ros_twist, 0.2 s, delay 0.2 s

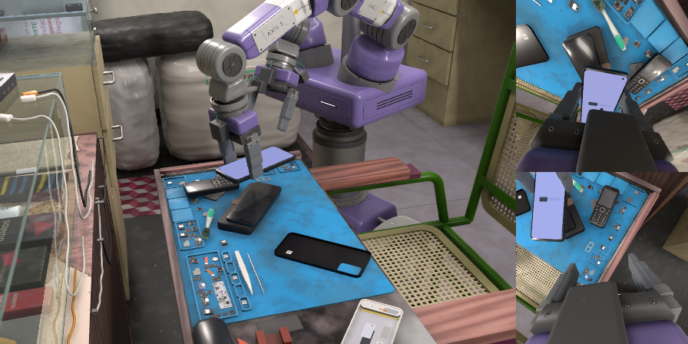R 403 129 762, 49 13 -86, 25 -97 0, 94. L 564 254 749, -17 0 -98, 2 -100 0, 72. Camera 1161 1048 1239, -56 -69 -46, -77 64 -3

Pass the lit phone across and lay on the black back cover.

right_twist: {linear: {x: 0.009, y: -0.013, z: 0.007}, angular: {x: 0.00, y: 0.00, z: 0.00}}
right_gripper: {position: 0.094}
left_twist: {linear: {x: 0.008, y: 0.111, z: -0.020}, angular: {x: -0.01, y: 0.01, z: -0.68}}
left_gripper: {position: 0.052}
